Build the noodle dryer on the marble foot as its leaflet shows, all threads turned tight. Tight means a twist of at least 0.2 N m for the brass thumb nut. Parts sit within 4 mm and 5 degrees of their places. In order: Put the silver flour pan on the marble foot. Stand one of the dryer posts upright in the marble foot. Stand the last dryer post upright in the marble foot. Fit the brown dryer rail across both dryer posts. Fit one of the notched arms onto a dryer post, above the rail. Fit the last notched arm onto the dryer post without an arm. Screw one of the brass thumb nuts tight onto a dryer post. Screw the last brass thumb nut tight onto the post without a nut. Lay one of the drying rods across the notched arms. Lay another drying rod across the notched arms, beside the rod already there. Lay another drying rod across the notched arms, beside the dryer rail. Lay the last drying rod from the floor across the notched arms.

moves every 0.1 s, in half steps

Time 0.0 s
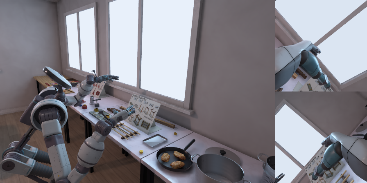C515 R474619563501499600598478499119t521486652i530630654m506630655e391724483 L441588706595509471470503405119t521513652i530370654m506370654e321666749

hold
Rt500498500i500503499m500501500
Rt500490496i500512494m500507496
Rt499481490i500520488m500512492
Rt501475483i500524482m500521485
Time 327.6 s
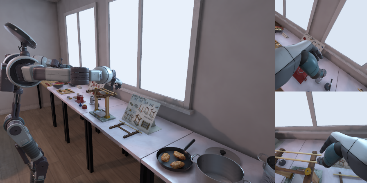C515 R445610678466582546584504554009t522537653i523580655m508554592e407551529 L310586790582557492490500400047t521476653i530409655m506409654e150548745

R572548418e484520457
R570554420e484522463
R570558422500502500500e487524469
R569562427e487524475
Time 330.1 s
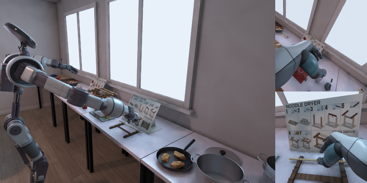C515 R487677631466581548584503554009t522537653i523580655m508554592e402586528 L310586790582557492490500400047t521476653i530409655m506409654e150548745

R498510502500498500500
R495522507
R493538511
R493544515
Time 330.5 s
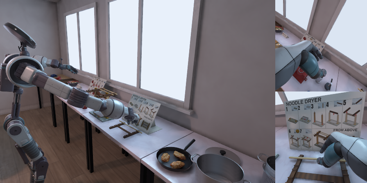C515 R487681632465581548584504555009t522537653i523580655m508554592e402588530 L310586790582557492490500400047t521476653i530409655m506409654e150548745

R495542515
R497538508
R498524504
R498518500
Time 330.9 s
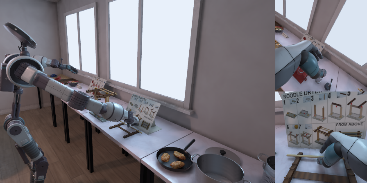C515 R486689634465581548584504555009t522537653i523580655m508554592e402594534 L310586790582557492490500400047t521476653i530409655m506409654e150548745

R502508500
hold
hold
hold
hold
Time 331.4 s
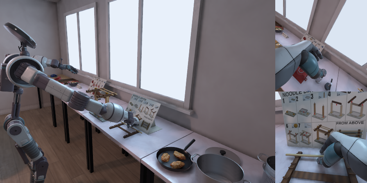C515 R486690634466581548584503555009t522537653i523580655m508554592e402594534 L310586790582557492490500400047t521476653i530409655m506409654e150548745

Rt499503500i500497500
Rt500504500i501495500
Rt500504500
Rt500504500i501495500
Rt500504500i500495500
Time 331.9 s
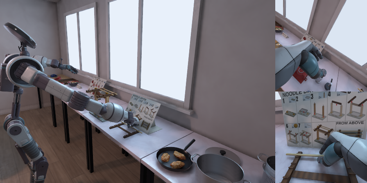C515 R486690634466581548584503555003t522541653i524575655m508554593e402594534 L310586790582557492490500400047t521476653i530409655m506409654e150548745

Rt500504500i500495500
Rt500499500i500495500
Rt499500500i500499500
Rt500507498i501493498m500500499
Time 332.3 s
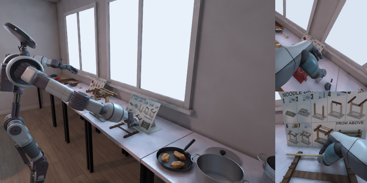C515 R486690634466581548584503555000t521542653i524570655m508554593e402594534 L310586790582557492490500400047t521476653i530409655m506409654e150548745

Rt501515495i502488495m500500496
Rt502519494i503484494
Rm500500496
R500498500i503484494m500500496
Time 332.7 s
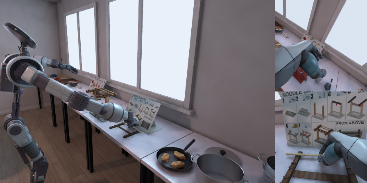C515 R486690634466581548584503555000t521545653i525569655m508554589e402594534 L310586790582557492490500400047t521476653i530409655m506409654e150548745

R500492500m500500496
R500480500m500500496e505480493
R498466498
R498446496500500502500m500500496
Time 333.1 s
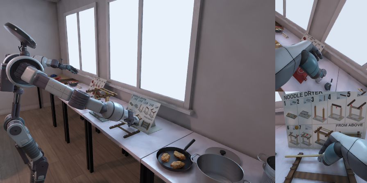C515 R486686634466581548584503554000t521545653i525569655m508554584e402591532 L310586790582557492490500400047t521476653i530409655m506409654e150548745

R495426494500502504500
R495408492500504504500t504516495m500500496
R493394487503508506500e499430452
R488388485503508508500m500501498
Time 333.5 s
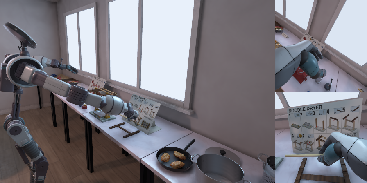C515 R485672633465580549585505553000t521545653i525569655m509554580e402580524 L310586790582557492490500401047t521476653i530409655m506409654e150548745

R483384488503510510500
R473388493501510510500
R465390496503510510500
R454394503503508508500e477446448
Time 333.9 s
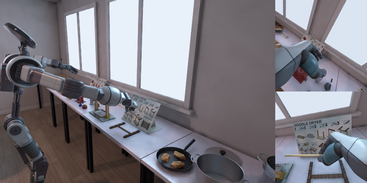C515 R480645631465577554589509545000t521545653i525569655m508555579e399567513 L310586790582557492490500401047t521476653i530409655m506409654e150548745

R443400510503506508500e477452454
R434406521501506506500
R427416530501506506500
R420426538501504506500
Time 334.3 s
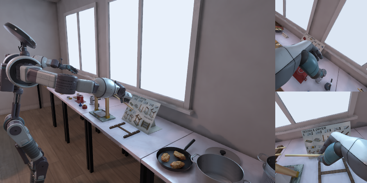C515 R467626635465575556591512540000t521545653i525569655m508555579e394558504 L310586790582557492490500401047t521476653i530409655m506409654e150548745

R416434545502502504500
R413444551500502504500
R410452560
R408460566e507486509
